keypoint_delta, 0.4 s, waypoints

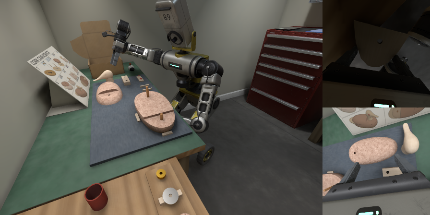R -299 231 881, -38 86 -33, -42 16 89, 99. L -70 734 767, 0 100 0, 58 0 81, 101. Base. Camera 1197, -3 54 84, 100 6 0

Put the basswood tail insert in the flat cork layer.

R500500500 L607486388489499505494501512
